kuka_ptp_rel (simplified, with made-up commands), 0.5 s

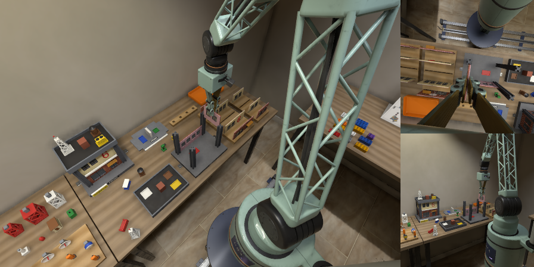R joints 100 14 126 0 40 -22, -68 -529 240, 0 0 -100, 98 19 0, 5. Torso joints 30. Base. Camera 343 -22 930, -33 -49 -80, -83 55 1

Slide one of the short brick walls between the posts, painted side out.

PTP_REL {A1 -0.17, A2 6.39, A3 4.36, A4 -0.43, A5 -10.92, A6 0.55}
GRIP(0.0)
